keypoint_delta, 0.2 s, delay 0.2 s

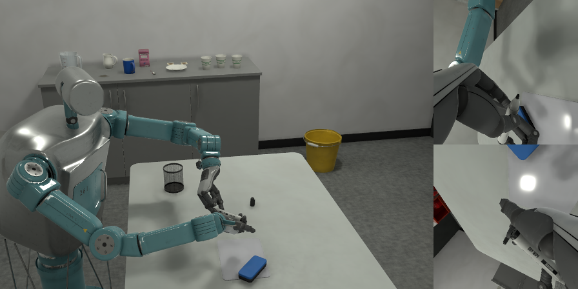R 77 830 1369, 50 -30 81, 10 95 28, 0, tips 64 95 80, 23 79 104, 5 82 110. L -4 840 1374, 48 83 -27, 50 -1 86, 4, tips 15 -33 124, 16 -61 124, 7 -45 63. Camera 1724, 0 40 91, 100 1 0

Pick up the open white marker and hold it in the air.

R507490511500500500500500499t500501500i499480486m500478484 L500500500498500497503500504t501492498i501508498m500500500
